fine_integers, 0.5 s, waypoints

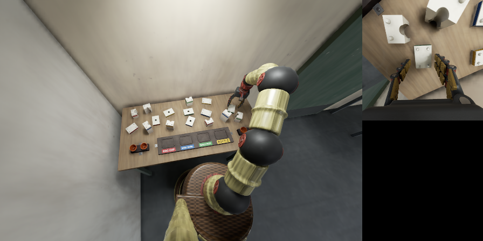R 685 -226 890, 0 1 -100, 29 96 0, 72. Camera 48 191 1722, 49 3 -87, 5 -100 0
68540,-22624,88975,-4541,-31063,-76,7163

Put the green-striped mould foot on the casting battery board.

68540,-22505,88683,-4531,-31130,-27,7163
